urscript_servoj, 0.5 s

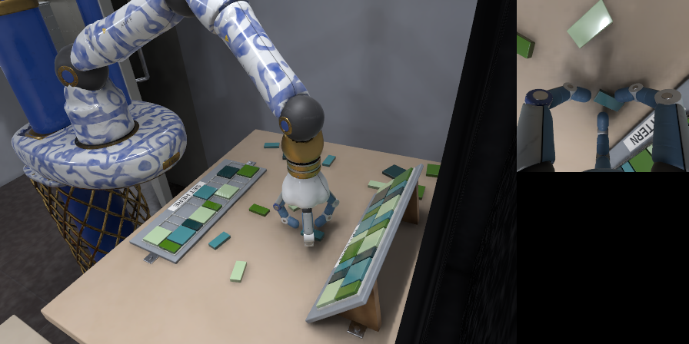R joints -19 60 -30 80 34 50 -20, 610 11 9, 0 1 -100, 100 -1 0, 38, tips 0 -27 132, 23 14 133, -23 14 133. Torso joints 596. Base. Camera 865 -470 523, -50 67 -55, 84 53 -12
servoj([-0.3333, 1.0430, -0.5150, 1.3923, 0.6018, 0.8689, -0.3523])
rq_move(187)
set_thumb([0.000, -0.027, 0.132])
set_index([0.023, 0.014, 0.133])
set_middle([-0.023, 0.014, 0.133])
set_torso([0.596])
set_base([0.000, 0.000, 0.0000])

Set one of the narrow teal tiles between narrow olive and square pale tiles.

servoj([-0.3318, 1.0488, -0.5112, 1.3926, 0.6040, 0.8614, -0.3529])
rq_move(211)
set_thumb([0.000, -0.018, 0.132])
set_index([0.016, 0.009, 0.133])
set_middle([-0.016, 0.009, 0.133])
set_base([0.000, 0.000, -0.0003])
